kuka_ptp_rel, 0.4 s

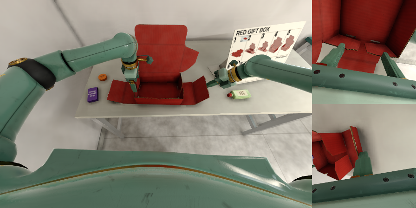R joints 84 61 -99 91 127 -52 32, 518 -269 73, 18 54 -82, 0 -83 -55, 0. L joints 79 29 -81 91 109 -110 7, 505 125 95, 0 -1 -100, -100 -1 0, 89. Torso joints 319. Base. Camera 137 2 536, 48 2 -88, 4 -100 0

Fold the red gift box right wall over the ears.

R: PTP_REL {A1 -4.76, A2 -2.77, A3 0.35, A4 -3.32, A5 4.74, A6 5.29, A7 -8.18}
R: GRIP(0.3)
L: PTP_REL {A1 0.03, A2 -0.05, A3 0.02, A4 -0.11, A5 0.02, A6 -0.01, A7 -0.06}
L: GRIP(89.7)
